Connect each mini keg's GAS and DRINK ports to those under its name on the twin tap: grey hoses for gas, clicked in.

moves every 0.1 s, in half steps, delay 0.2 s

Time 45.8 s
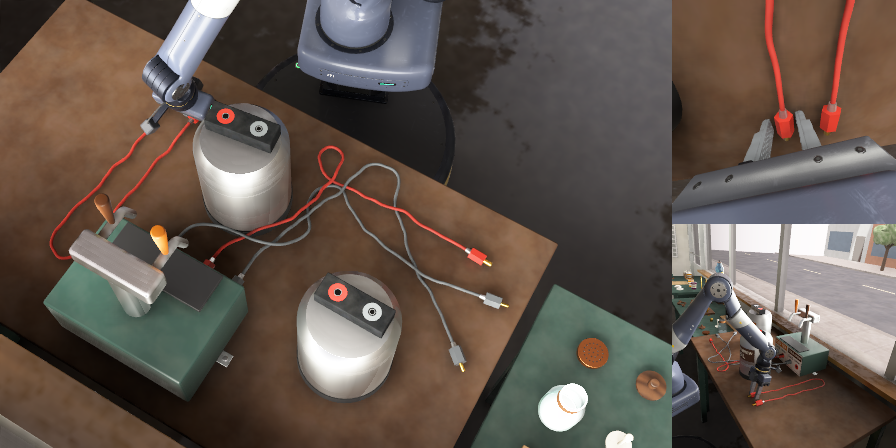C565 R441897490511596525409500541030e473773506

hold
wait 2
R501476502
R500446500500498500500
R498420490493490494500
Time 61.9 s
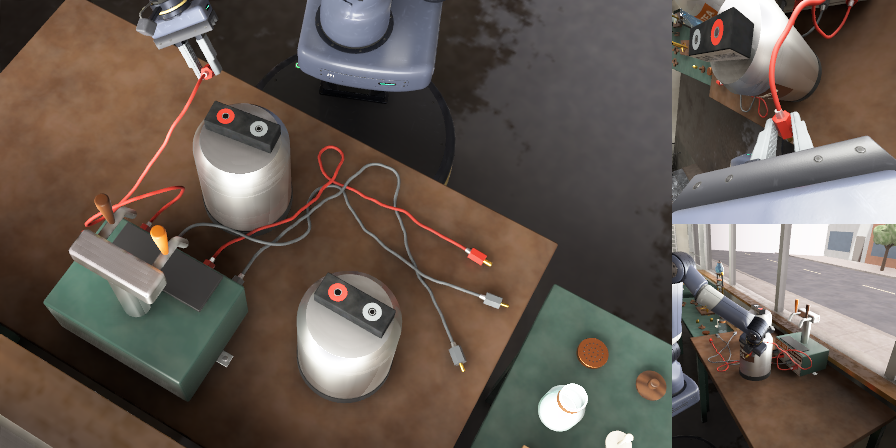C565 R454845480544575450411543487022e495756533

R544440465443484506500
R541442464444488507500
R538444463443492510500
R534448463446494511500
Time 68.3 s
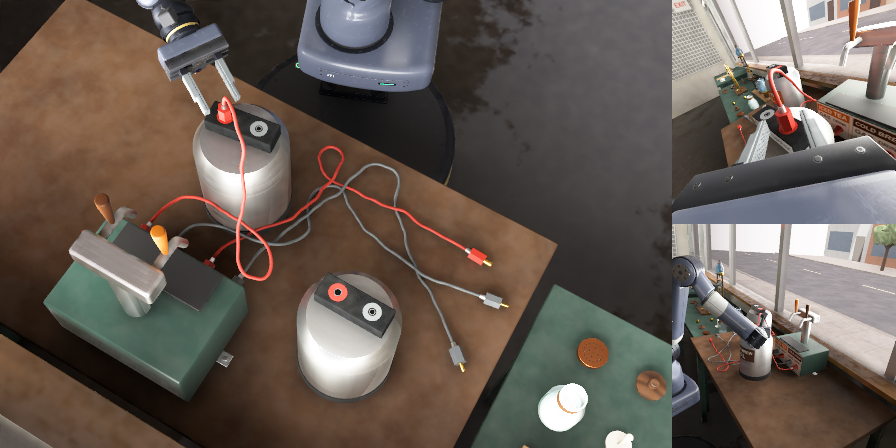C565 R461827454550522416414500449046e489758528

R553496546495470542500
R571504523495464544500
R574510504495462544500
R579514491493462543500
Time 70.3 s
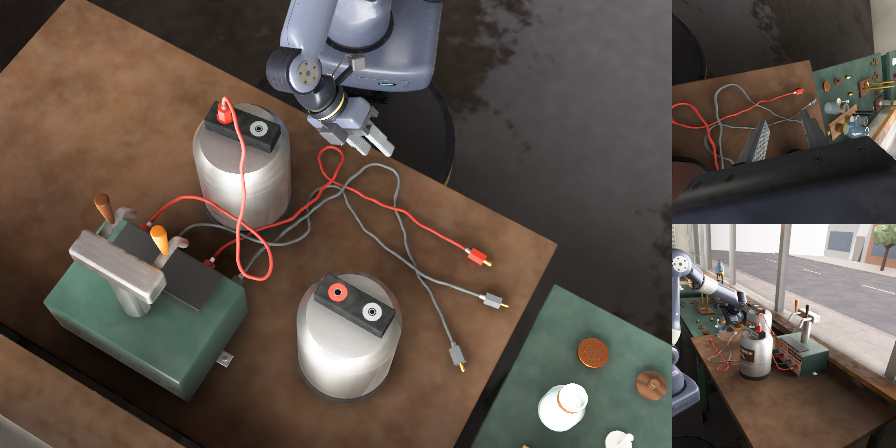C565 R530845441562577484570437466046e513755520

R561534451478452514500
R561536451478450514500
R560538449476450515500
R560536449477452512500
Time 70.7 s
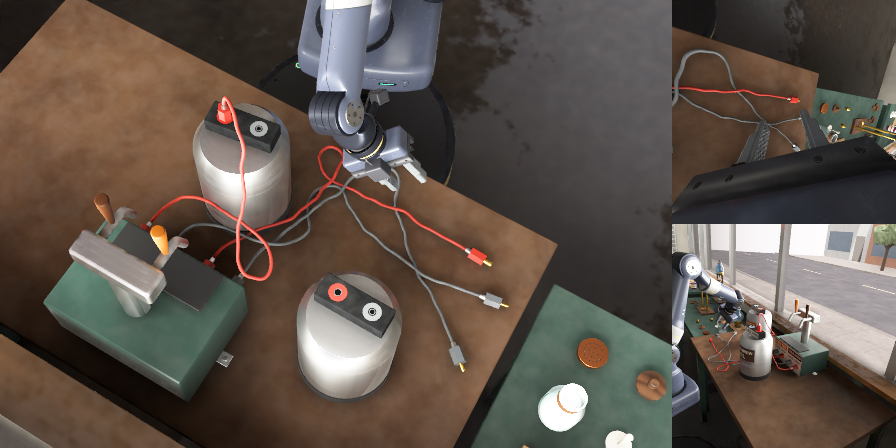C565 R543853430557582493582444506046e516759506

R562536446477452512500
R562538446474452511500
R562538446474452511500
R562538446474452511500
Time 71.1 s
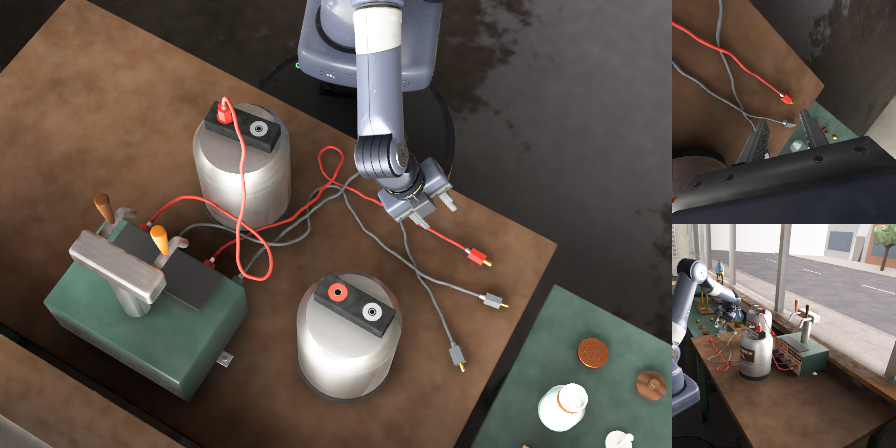C565 R557861418549587498578457546046e522766492

R563538444474450511500
R563540444474450511500
R561538445474452511500
R561538445474454511500
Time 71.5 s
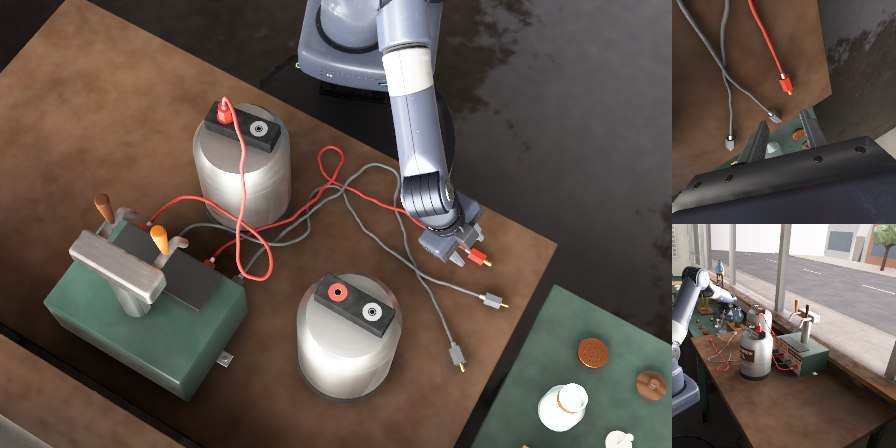C565 R571870405542591499557475578046e530776480

R559536445474456511500
R545528458478466510500
R528516474485476507500
R513506490492488501500
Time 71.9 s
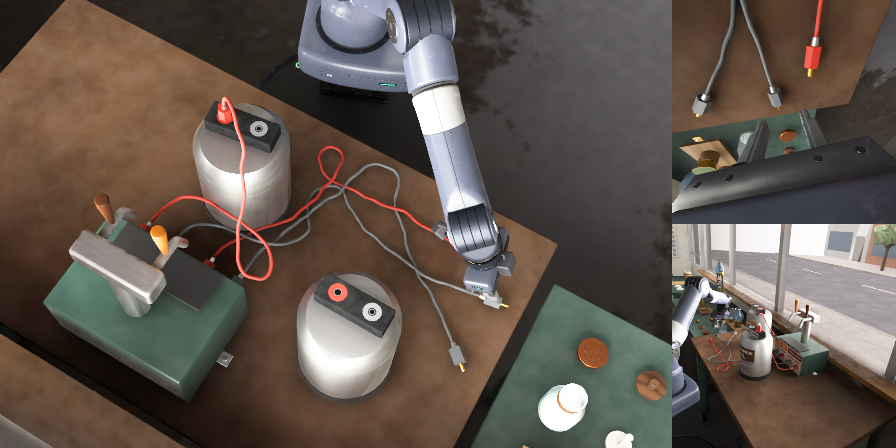C565 R584878393535594495528494596046e540790470

R503500497
hold
hold
hold
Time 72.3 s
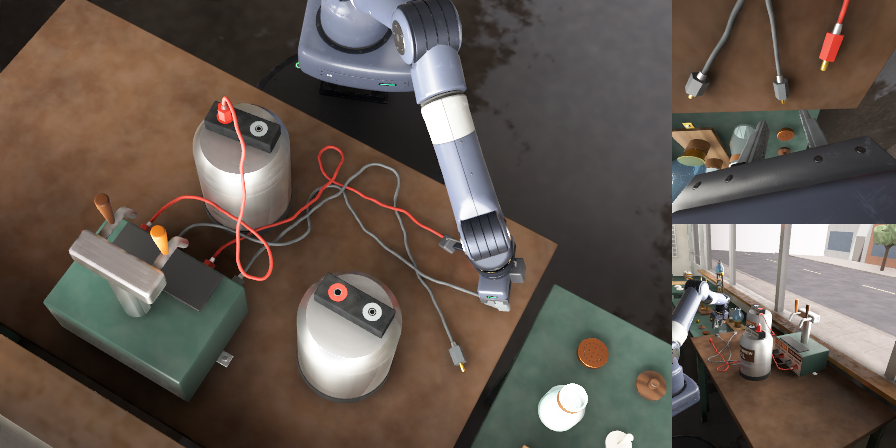C565 R587880390533594493520500598046e543794468

hold
R497496503
R495496504
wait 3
R492516506500510500500
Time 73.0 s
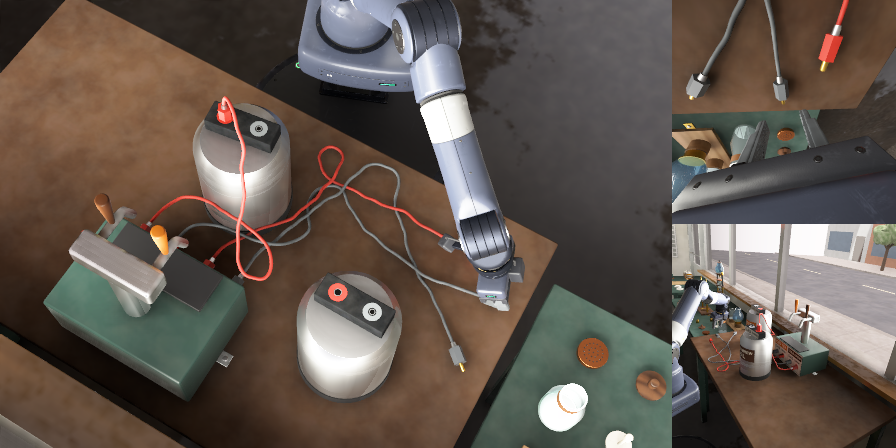C565 R586880390533594493520500598046e543793469

R485538511500520500500
R485546511500522500500
R490544507500520500500
R494544505500514500500
R497542503
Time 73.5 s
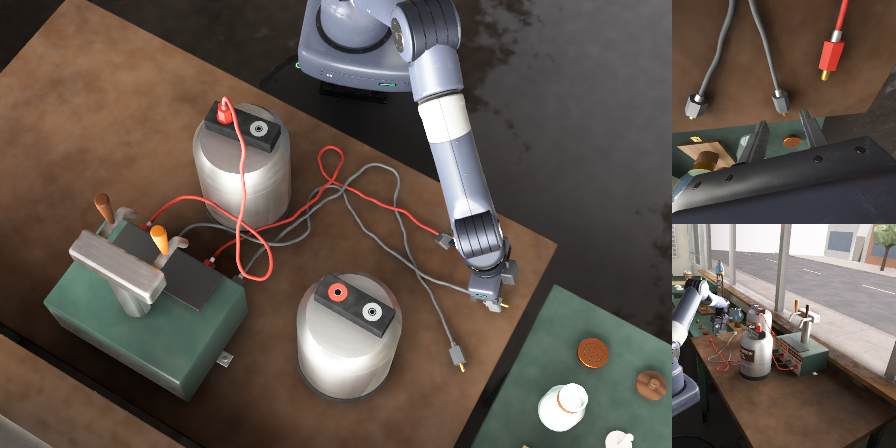C565 R584887392532594490531500595046e543793469

R499532503
R499518503
R499506503
hold
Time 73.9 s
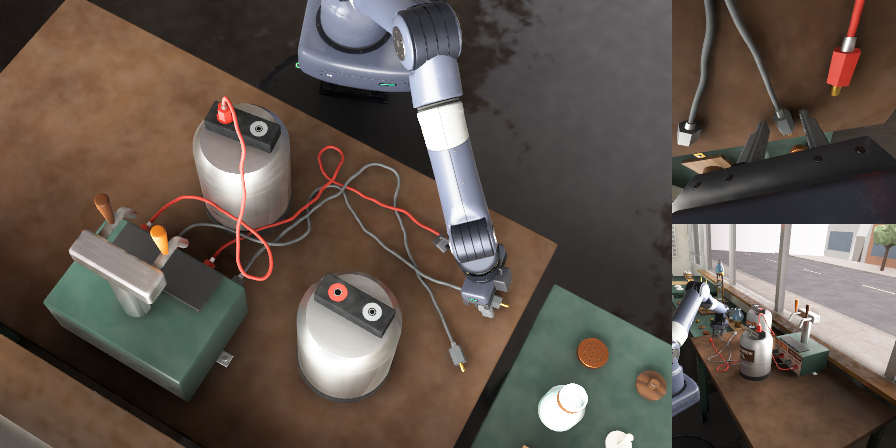C565 R584896392532594488537500593046e543796467

R499502503500500500460
R499502503500500500460
R498502501498500501460
R497502499498500501464
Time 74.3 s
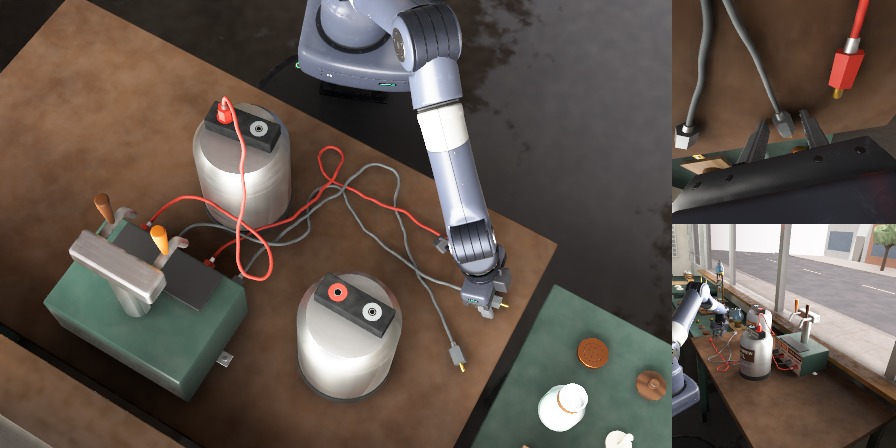C565 R584897392532594488537499593045e543797467

hold
hold
hold
hold
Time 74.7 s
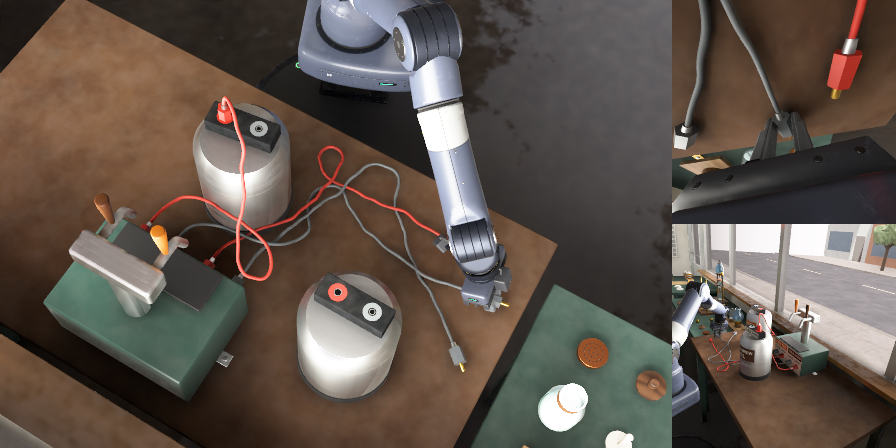C565 R584897392532594488537500593022e543796467

R497474499
R496444500
R484412507499496507500
R463400514498492516500
R436402524497488528500
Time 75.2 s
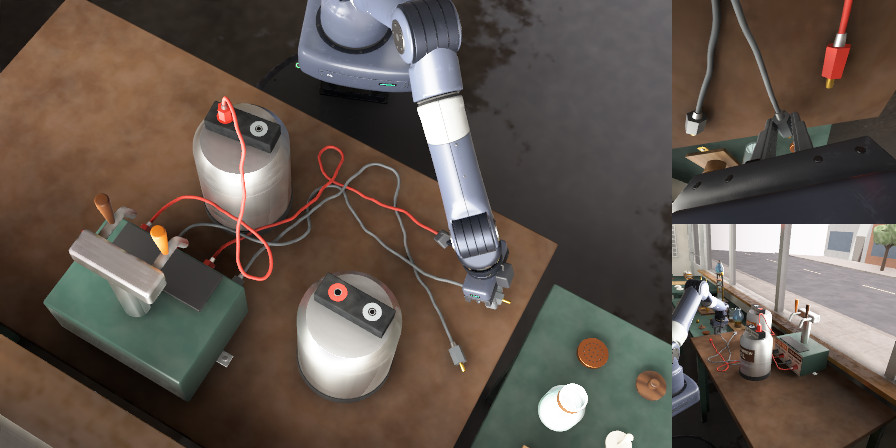C565 R583889392531594487537500593022e543793469

R411416531497484538500
R395432536500484544500
R388438539501484548500
R384440540502486549500
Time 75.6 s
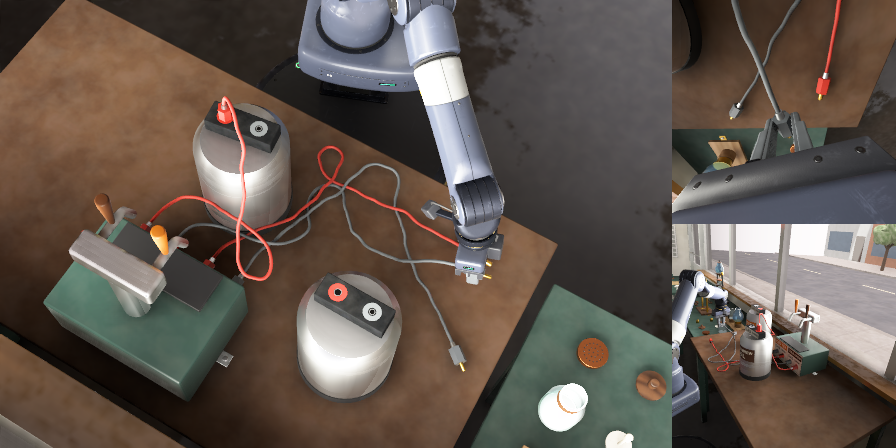C565 R568870397510599487526510596022e539781478

R386442540502488549500
R385442542504490549500
R385442542505490550500
R385440542508492551500
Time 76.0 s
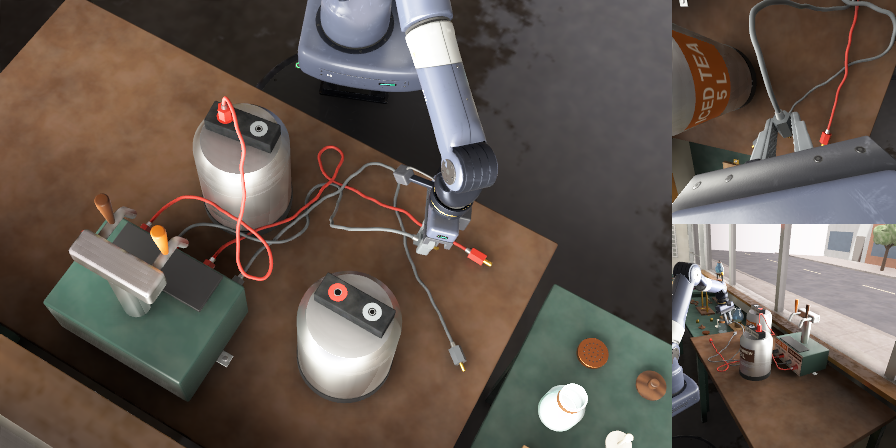C565 R544857406476596488512515598022e536772487

R387440541507496550500
R388438543507498550500
R390436542508498551500
R391432544509500551500
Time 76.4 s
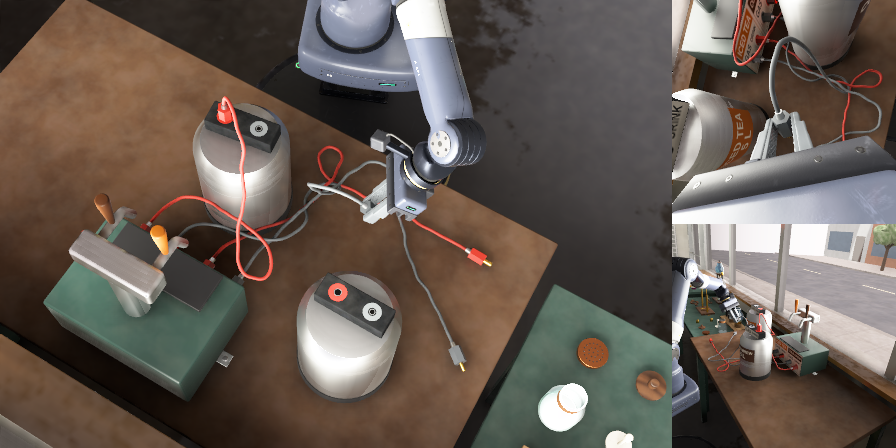C565 R519844415444582490502513599022e532766495

R391430544509502551500
R393430545512502552500
R399432543511502550500
R423446534508502538500
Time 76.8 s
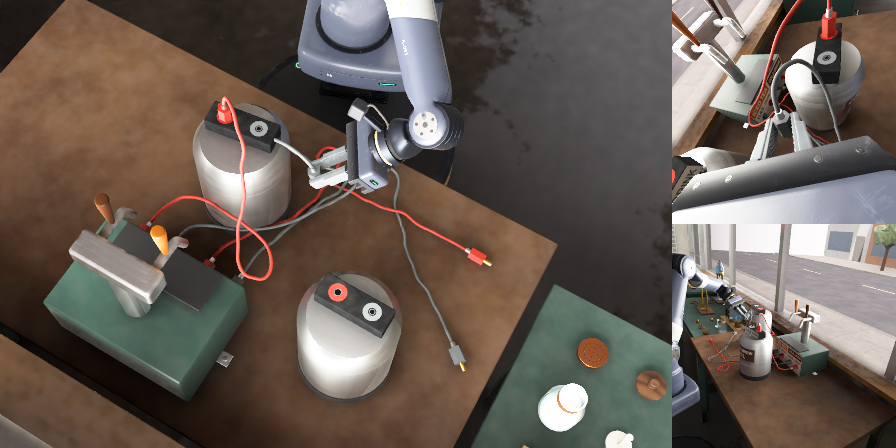C565 R496829424418557495499506600022e528762501

R450464525505502526500
R475482513504502514500
R491494504
hold
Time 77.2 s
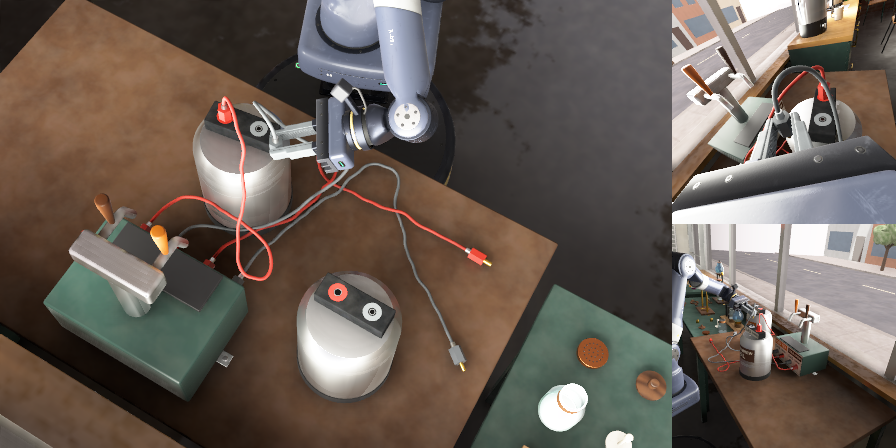C565 R481819431406535499499500600022e525760504

hold
hold
hold
hold
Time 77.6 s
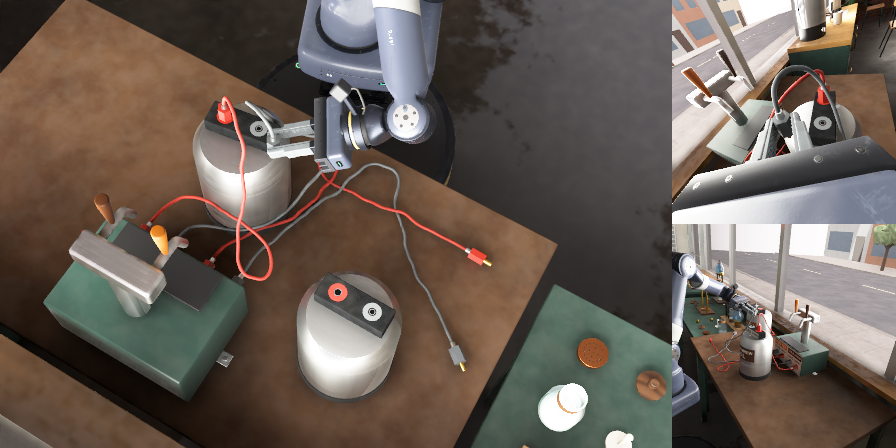C565 R481819431406534500500500600022e525760504

R499502503
hold
hold
hold
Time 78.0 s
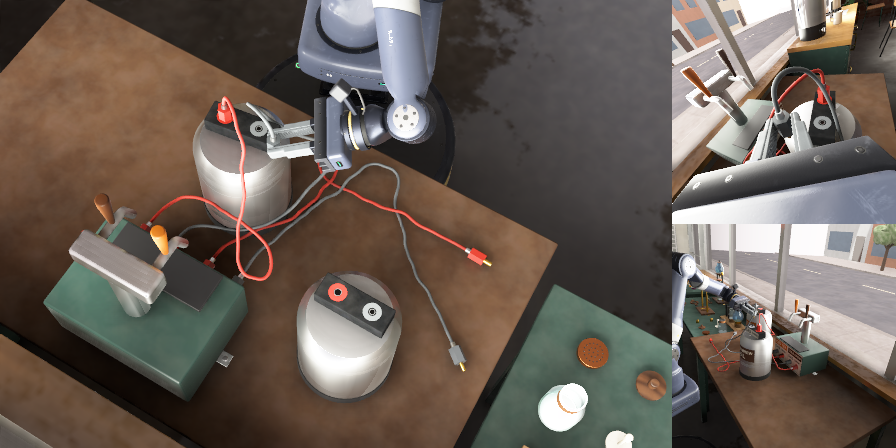C565 R481820431406534500500500600022e525760504

R498498501
hold
R495500509
R489502525
R482502539
R479502542
R479504542
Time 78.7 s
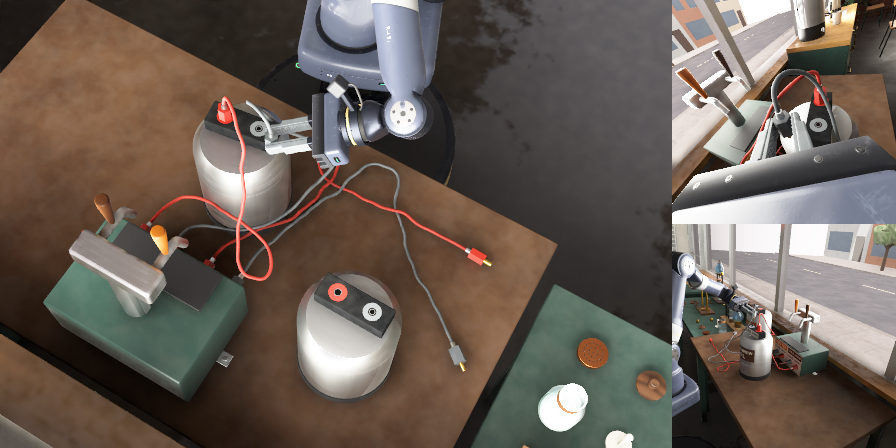C565 R480820434406534500499500600022e525759506

R479508542
R483510536
R487510525
R493512514
